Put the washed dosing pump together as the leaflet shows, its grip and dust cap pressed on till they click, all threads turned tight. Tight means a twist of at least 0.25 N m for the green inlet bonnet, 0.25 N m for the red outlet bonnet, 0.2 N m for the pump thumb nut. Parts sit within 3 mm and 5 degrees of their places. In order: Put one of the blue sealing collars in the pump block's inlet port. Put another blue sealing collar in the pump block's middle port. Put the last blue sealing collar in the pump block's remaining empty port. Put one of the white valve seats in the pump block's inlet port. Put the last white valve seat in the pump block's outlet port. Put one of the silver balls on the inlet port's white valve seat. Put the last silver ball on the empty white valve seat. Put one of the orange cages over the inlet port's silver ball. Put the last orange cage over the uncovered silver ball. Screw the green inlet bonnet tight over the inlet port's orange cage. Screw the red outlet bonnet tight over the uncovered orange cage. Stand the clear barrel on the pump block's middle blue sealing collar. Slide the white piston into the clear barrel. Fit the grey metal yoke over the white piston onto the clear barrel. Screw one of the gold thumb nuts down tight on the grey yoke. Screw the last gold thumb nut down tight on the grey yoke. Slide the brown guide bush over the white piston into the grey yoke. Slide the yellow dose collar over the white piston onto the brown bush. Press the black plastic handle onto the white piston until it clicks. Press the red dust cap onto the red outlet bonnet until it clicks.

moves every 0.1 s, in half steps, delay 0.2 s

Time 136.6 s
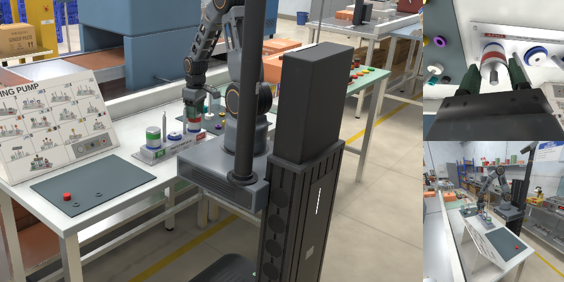C525 R491659645500600500475500403055e519543600

R500500500502388499500
R498500501500390500500
R500500500500388500500
R501500502500388500500
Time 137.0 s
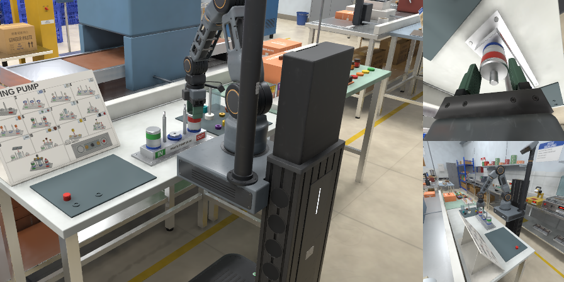C525 R491659645499600500563501422055e519543599

R500500500500388500500
R500500500500388500500
R500500500502388499500
R500500500502388499500
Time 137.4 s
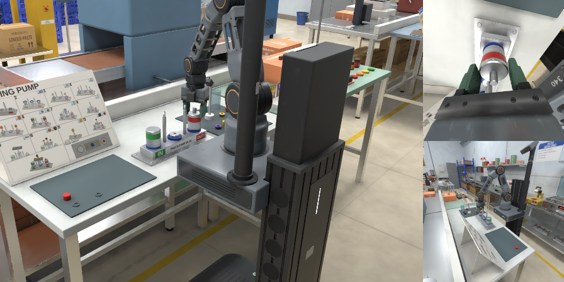C525 R491659645499600500599501484055e519543600

R500500500500390500500
R500500500500388500500
R500500500500390500500
R499500498502388499500
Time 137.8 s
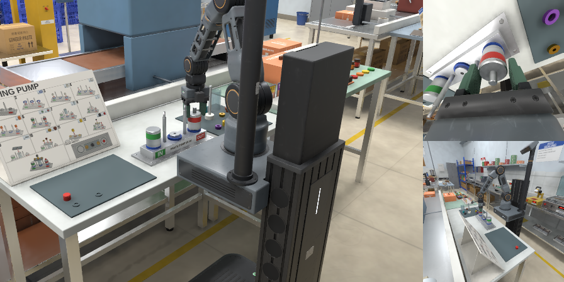C525 R491659645499600501571500570055e519543600

R500500500502388499500
R500500500500388500500
R500500500500388500500
R500500500502388499500
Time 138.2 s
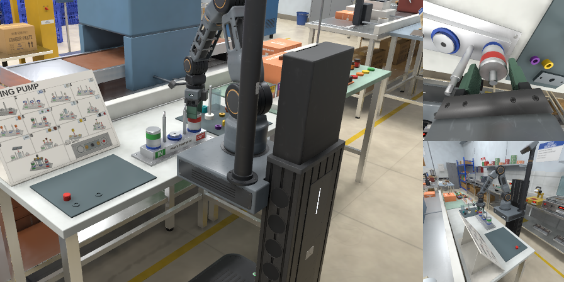C525 R491659645499600501506499600055e519543600

R500500500502388499500
R500500500500388500500
R500500500500388500500
R500500500502388499500
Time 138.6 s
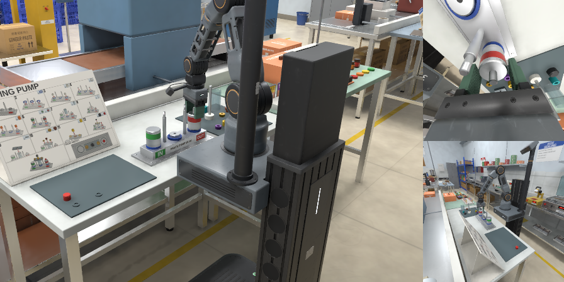C525 R491659645499600501430499572055e519543600

R500500500502388499500
R500500500500388500500
R500500500500396500500
R500500500500436500500
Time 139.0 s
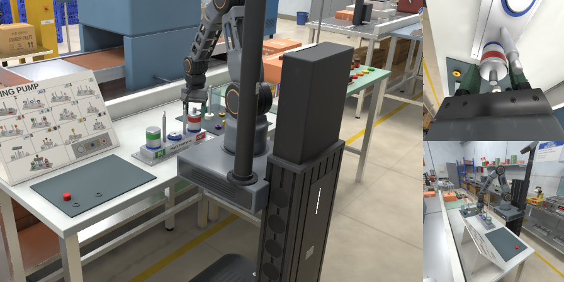C525 R491659645499600501400499495055e519543600

hold
hold
R500500500500500500485
hold
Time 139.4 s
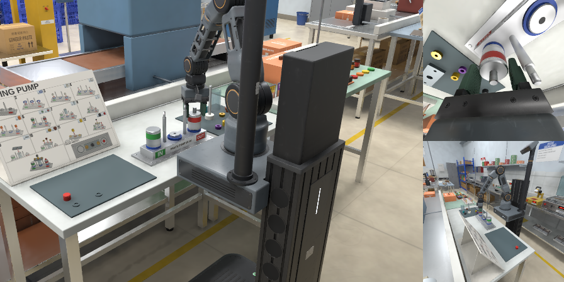C525 R491659645499600501405499467055e519543600

hold
hold
hold
hold
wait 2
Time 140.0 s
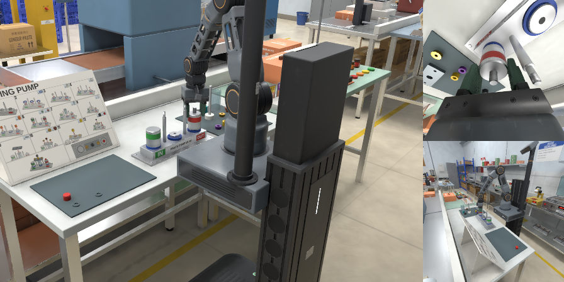C525 R491659645499600501405499467051e519543600

R500500500500546500500
R500500500500594500500
R500500500500612500500
R500500500500612500500
R500500500500610500500
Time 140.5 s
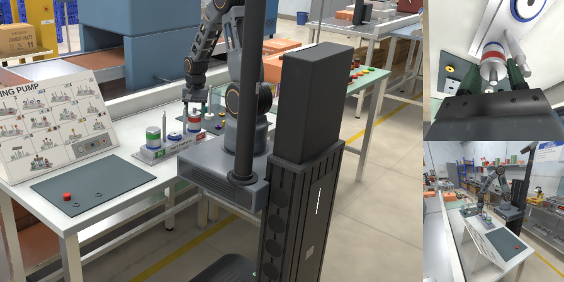C525 R491659645500600501402499522051e519543600

R499500498498610501500
R499500498498614501500
R498500501500612500500
R498500501500612500500
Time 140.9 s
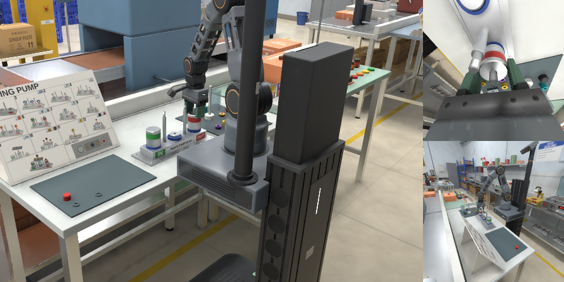C525 R491659645500600501449499586051e519543600

R498500501498612501500
R498500501500610503500
R498500501500614503500
R498500501498612501500
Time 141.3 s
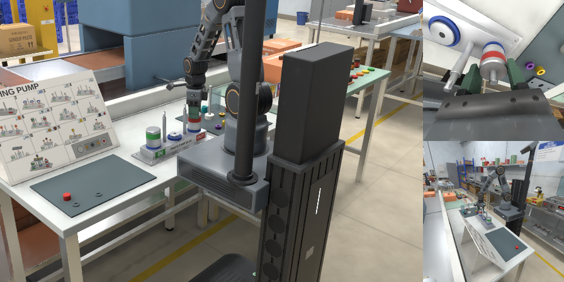C525 R491659645500600501530499595051e519543600

R498500501498612501500
R500500503498610501500
R500500503500610503500
R500500503501612502500
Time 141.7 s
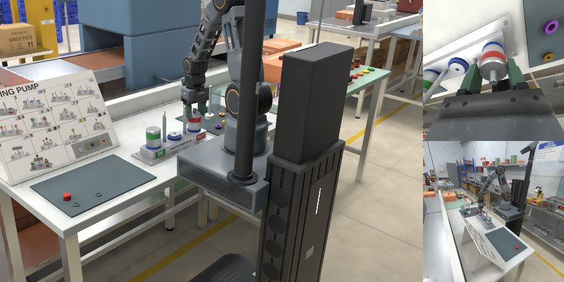C525 R491659645500600500591500541051e519543600

R500500503501614502500
R500500503501614502500
R500500503501610502500
R500500503501610502500
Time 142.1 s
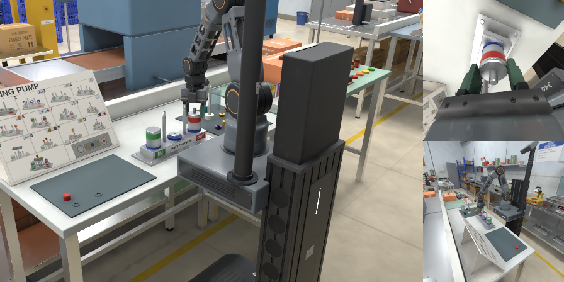C525 R491659645500600500592500460051e519543600

R500500503501610502500
R501500502501612502500
R501500502501612502500
R501500502501612502500
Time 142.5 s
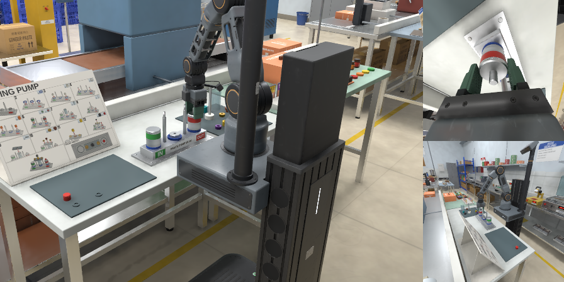C525 R491659645500600500522500403051e519543600

R501500502501612502500
R501500502502612499500
R501500502500606500510
R503500500500564500504
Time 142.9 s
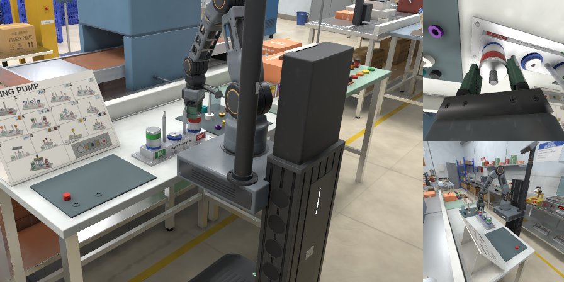C525 R491659645499600500451500413051e519543600

R502500499502524499500
hold
R500498500500492500500
R500498503500454500500
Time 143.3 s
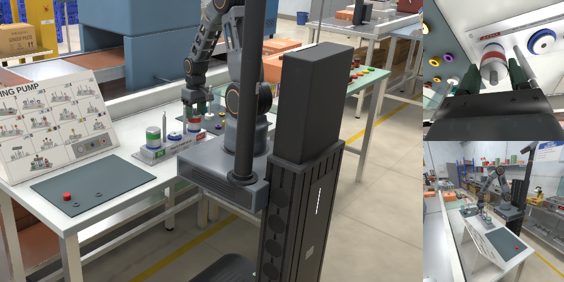C525 R491659645500600501428501430055e519543600

R500498503500412500500
R500498500500392500500
R500498500500390500500
R500500500500388500500
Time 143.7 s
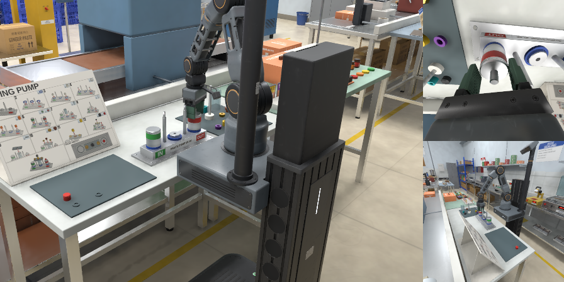C525 R491659645500600501474501403055e519543600

R500500500500388500500
R500500500502388499500
R500500500502388499500
R500500500500386500500
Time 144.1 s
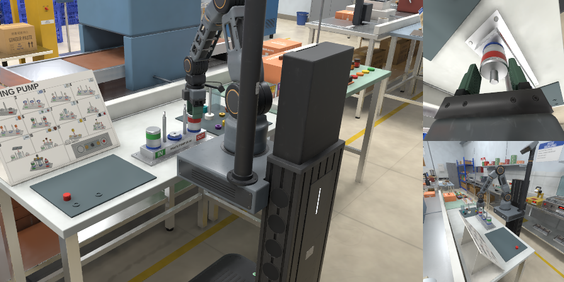C525 R491659645499600501554501416055e519543599

R500500500499388498500
R500500500500388500500
R500500500500388500500
R500500500500388500500
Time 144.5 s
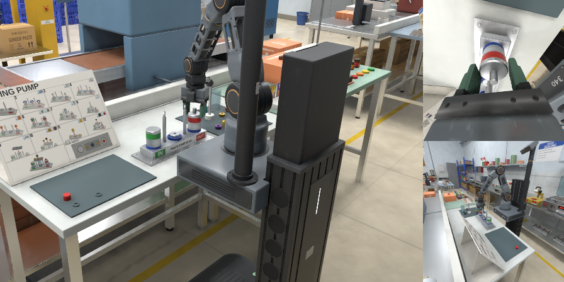C525 R491659645499600501599501484055e519543600

R500500500502388499500
R500500500502388499500
R500500500500388500500
R500500500500388500500
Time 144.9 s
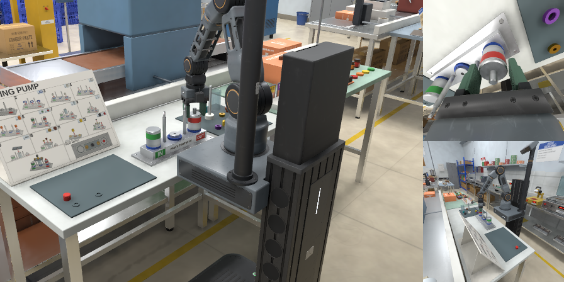C525 R491659645500600501571500570055e519543600

R500500500500390500500
R500498500502390499500
R500500500502388499500
R500500500500388500500
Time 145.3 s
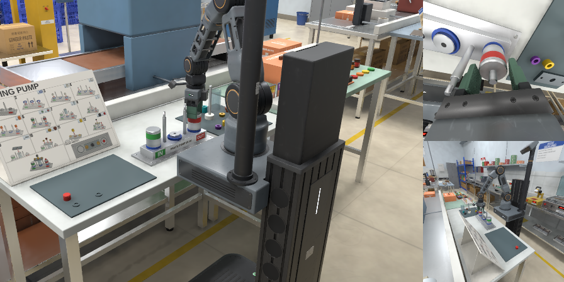C525 R491659645499600501496499600055e519543599

R500500500500390500500
R500500500502388499500
R500500500502386499500
R500500500500390500500
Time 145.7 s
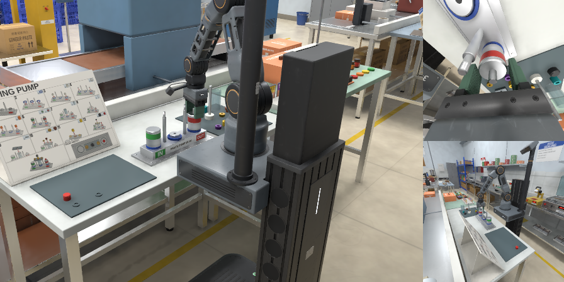C525 R491659645499600501430499572055e519543599

R500500500500390500500
R502500499502388499500
R502500499502396499500
R500500500500436500500
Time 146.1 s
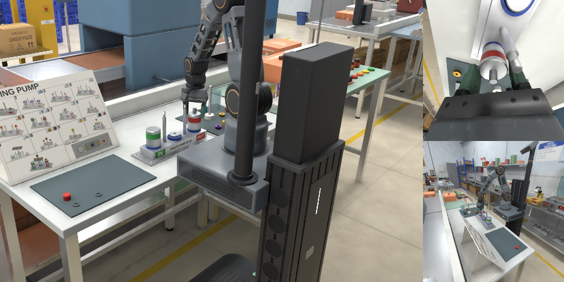C525 R491659645500600501400500497055e519543599

R498500501500478500500
hold
R500500500500500500485
hold
